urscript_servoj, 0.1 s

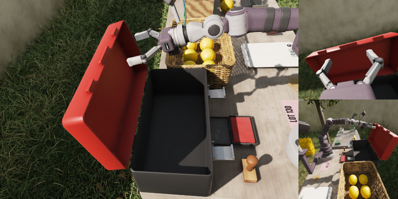R joints 21 35 19 67 -2 5 -12, 495 -49 339, 97 1 -25, 1 -100 0, 92. Camera 356 408 636, 18 -69 -70, -98 -13 -13
servoj([0.3627, 0.6140, 0.3377, 1.1630, -0.0376, 0.0813, -0.2056])
rq_move(1)

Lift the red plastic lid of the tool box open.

servoj([0.4439, 0.3720, 0.3467, 1.3628, -0.0659, 0.2843, -0.1453])
